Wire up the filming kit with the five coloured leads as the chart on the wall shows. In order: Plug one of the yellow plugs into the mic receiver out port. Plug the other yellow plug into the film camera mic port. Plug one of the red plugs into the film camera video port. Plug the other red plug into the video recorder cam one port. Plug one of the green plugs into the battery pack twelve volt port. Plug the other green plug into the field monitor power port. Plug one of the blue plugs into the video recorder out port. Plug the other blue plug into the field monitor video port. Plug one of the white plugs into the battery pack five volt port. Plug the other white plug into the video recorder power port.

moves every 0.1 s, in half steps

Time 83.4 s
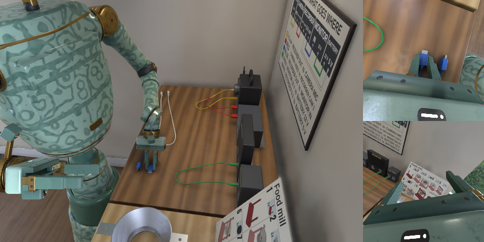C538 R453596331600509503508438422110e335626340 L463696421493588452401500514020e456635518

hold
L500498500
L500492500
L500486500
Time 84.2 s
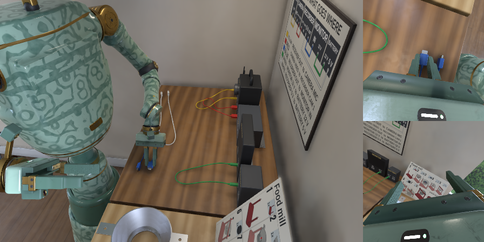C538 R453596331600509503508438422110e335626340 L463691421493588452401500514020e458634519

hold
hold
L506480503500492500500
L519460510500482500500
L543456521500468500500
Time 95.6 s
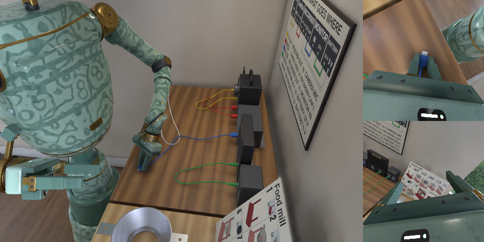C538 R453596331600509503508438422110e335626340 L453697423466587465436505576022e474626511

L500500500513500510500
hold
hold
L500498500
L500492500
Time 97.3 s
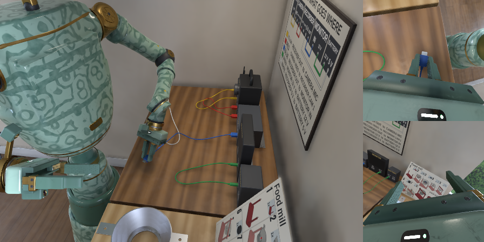C538 R453596331600509503508438422110e335626340 L461683423475588459415500552020e478620515

L568482510500436500500
L572488511498434500500
L576490513498434498500
L583494516500434498500
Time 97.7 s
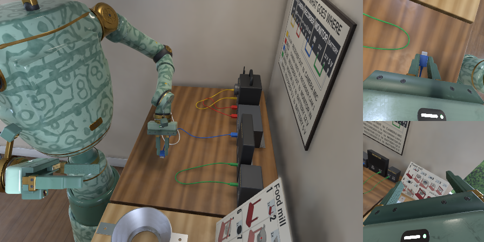C538 R453596331600509503508438422110e335626340 L477680426498587451400500505020e475618523

L583498516500434500500
L587500518500432500500
L587500518502434498500
L589500517502434498500
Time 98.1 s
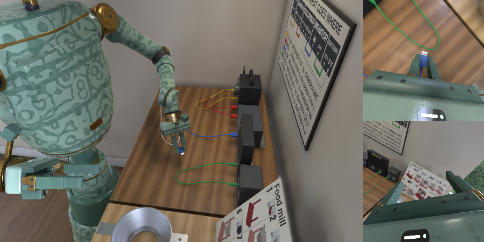C538 R453596331600509503508438422110e335626340 L496680429521588457410500456020e473620524

L591502517500434500500
L593506519500432500500
L597506518502432500500
L597508516502434498500
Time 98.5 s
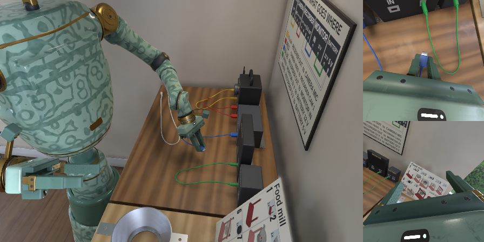C538 R453596331600509503508438422110e335626340 L517681433539588472442500418020e472624518

L596512514502436498500
L592514511500440500500
L580516508500450500500
L557516503502470500500
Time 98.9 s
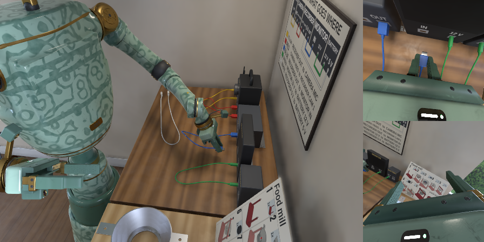C538 R453596331600509503508438422110e335626340 L536685435547588490479501402020e474628504

L534514500502488500500
L518508498
L506502497
L500502498
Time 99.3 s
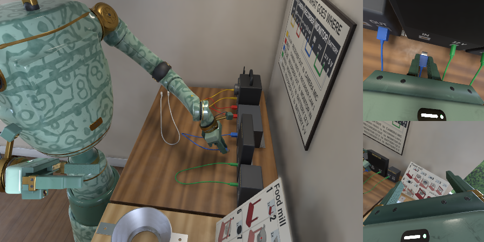C538 R453596331600509503508438422110e335626340 L540686435548588492482501402020e475628500

hold
L500500500
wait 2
L514498502
L527498505500498498500
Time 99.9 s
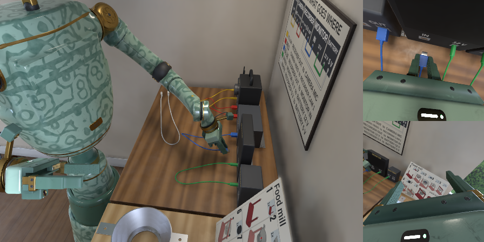C538 R453596331600509503508438422110e335626340 L541687435548588492482501402020e476628499

L529498505
L527498505
L518498502
L512498499500498500500
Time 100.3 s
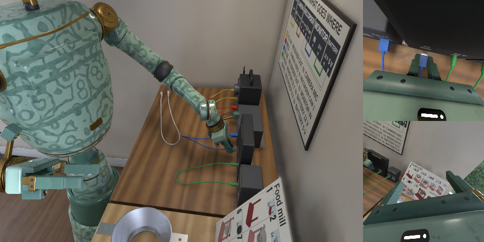C538 R453596331600509503508438422110e335626340 L546687436548587493483501402020e478626498

L508498499
L506500499
L506500499
L508500499
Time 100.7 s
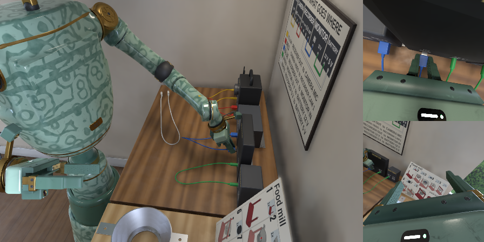C538 R453596331600509503508438422110e335626340 L548687435548587493483502401020e478626496

L510498497
L514498496
L520498498
L524498497
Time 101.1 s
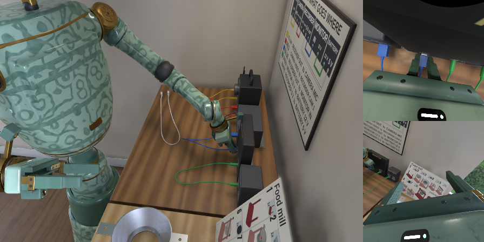C538 R452595332600509503508438422110e335626340 L550687435547588493483502401020e479625494

L522498497
hold
hold
hold
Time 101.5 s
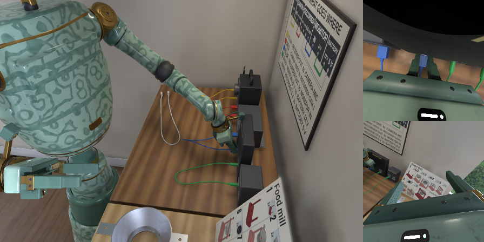C538 R452595332600509503508438422110e335626340 L550687435547588493483502401020e480624493

L508498499
L502498500
L498498500
L496498500
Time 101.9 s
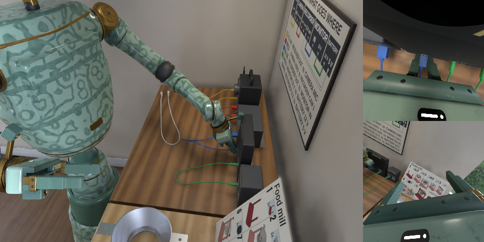C538 R453596331600509503508438422110e335626340 L550687435548587493483501401020e479625494

hold
hold
L498498500500500500510
L498498500500500500509
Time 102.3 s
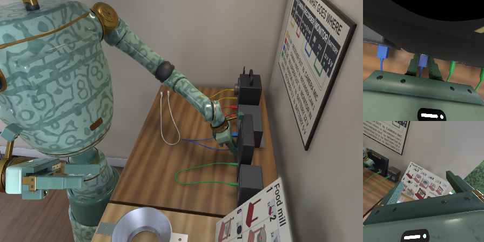C538 R453596331600509503508438422110e335626340 L550687435549587493483501401030e479625495

L496492500
L492484503
L486472504
L480464504
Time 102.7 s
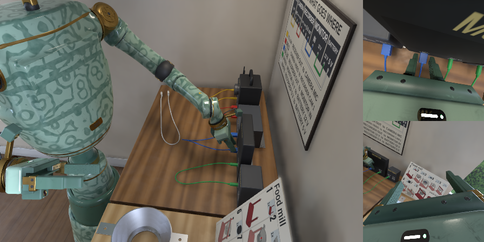C538 R453596331600509503508438422110e335626340 L548682435549587493483501401029e479625497

L470460504
L466458506
L465466506
L468478506
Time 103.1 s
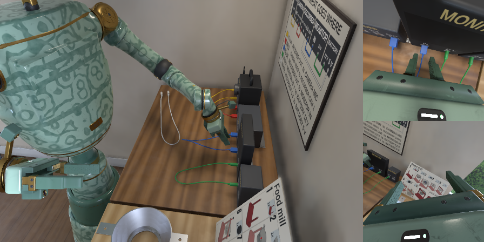C538 R453596331600509503508438422110e335626340 L541674437549587493483501401029e477626502

L482488502
hold
hold
hold
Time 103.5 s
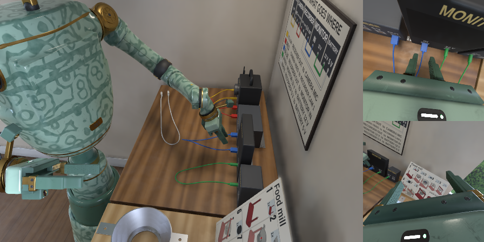C538 R453596331600509503508438422110e335626340 L540673437549587493484501401029e476626503

L478492505
L455482508e489504526
L435474512
L421470516
